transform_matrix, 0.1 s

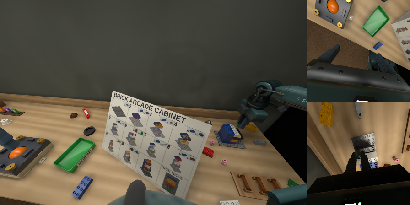R 413 -501 951, 0 0 -100, -96 29 0, 14. L 321 399 1102, 1 -1 -100, 0 -100 1, 110. Base. Camera 116 -12 1356, 80 -11 -59, -14 -99 0
right matrix: -0.287 -0.958 0.000 0.413 -0.958 0.287 -0.004 -0.501 0.004 -0.001 -1.000 0.951; gripper: 0.014
left matrix: 1.000 0.001 0.010 0.321 0.001 -1.000 -0.010 0.399 0.010 0.010 -1.000 1.102; gripper: 0.110
base: 0.000 0.000 0.000

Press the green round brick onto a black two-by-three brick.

right matrix: -0.287 -0.958 0.002 0.413 -0.958 0.287 -0.004 -0.499 0.004 -0.003 -1.000 0.942; gripper: 0.007
